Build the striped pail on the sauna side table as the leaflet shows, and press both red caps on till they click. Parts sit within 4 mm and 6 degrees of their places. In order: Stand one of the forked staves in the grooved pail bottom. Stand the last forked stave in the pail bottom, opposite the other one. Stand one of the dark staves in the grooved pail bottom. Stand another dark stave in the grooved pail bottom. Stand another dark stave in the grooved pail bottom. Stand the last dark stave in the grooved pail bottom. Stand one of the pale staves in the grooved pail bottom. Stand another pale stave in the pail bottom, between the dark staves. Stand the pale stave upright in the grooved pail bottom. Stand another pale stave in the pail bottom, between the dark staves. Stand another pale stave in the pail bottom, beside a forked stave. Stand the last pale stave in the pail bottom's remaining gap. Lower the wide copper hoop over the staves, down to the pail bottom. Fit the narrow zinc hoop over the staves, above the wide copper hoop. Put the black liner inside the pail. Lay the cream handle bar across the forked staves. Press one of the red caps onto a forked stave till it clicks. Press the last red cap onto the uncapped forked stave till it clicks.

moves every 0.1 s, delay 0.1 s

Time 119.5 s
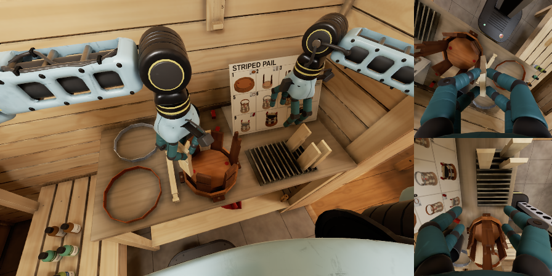C555 R560596343500600500526500403070t518457631i519543631m481543631r481457631e613547287 L485587305500600500429500430005t519511630i519490630m481490630r481510630e413535281 E485554

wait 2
L500504499
L501511500499500501500
L504521503497500503500
L507529505496500505500
L508535506496500504500
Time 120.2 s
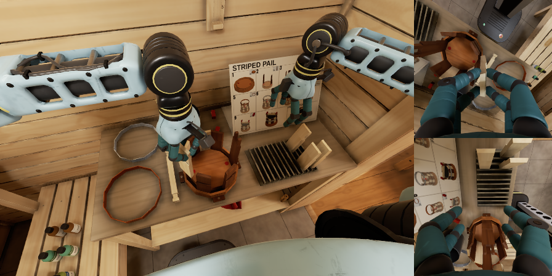C555 R560596343500600500526500403070t518457631i519543631m481543631r481457631e613547287 L486591306498600497429497430005t519511630i519490630m481490630r481510630e416537283 E485554

L506537505
L503535502501500499500
L501532500503500497500e496513500
L499529498504500496500
L499528498504500497500
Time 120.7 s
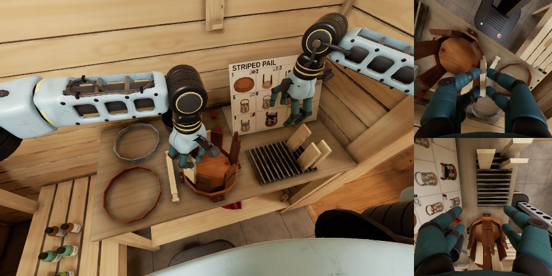C555 R560596343500600500526500403070t518457631i519543631m481543631r481457631e613547287 L488606308497600496429495430005t519511630i519490630m481490630r481510630e418544284 E485554

L499527499
L499527499
L500525499
L499524498
L499519498
